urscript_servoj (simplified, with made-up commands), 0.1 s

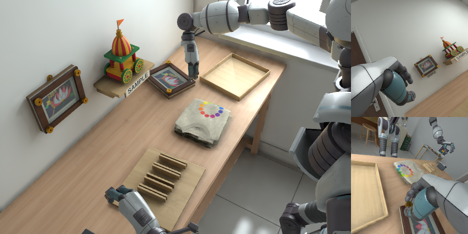R joints 99 42 -96 55 126 -88 -116, 762 -357 76, 0 0 -100, -55 84 0, 16, tips 21 39 153, 33 75 154, 9 77 154. L joints 123 113 -130 129 -81 -20 150, 534 472 247, 75 -15 -64, -63 13 -77, 24, tips 21 -35 153, 30 -80 155, 6 -80 155. Torso joints 489. Base. Camera 115 820 1112, 38 -60 -71, -85 -53 -1
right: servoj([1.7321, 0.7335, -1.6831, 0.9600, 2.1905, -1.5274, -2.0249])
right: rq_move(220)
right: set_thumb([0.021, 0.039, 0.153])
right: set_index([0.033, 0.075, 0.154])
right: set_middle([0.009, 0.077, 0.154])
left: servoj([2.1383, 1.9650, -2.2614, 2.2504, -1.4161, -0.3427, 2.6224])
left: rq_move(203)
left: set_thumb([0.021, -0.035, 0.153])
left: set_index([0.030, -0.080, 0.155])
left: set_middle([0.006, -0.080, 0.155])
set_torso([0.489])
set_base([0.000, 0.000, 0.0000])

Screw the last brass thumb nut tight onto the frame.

right: servoj([1.7317, 0.7340, -1.6834, 0.9613, 2.1897, -1.5264, -2.0236])
right: rq_move(253)
right: set_thumb([0.021, 0.046, 0.152])
right: set_index([0.033, 0.072, 0.154])
right: set_middle([0.009, 0.071, 0.152])
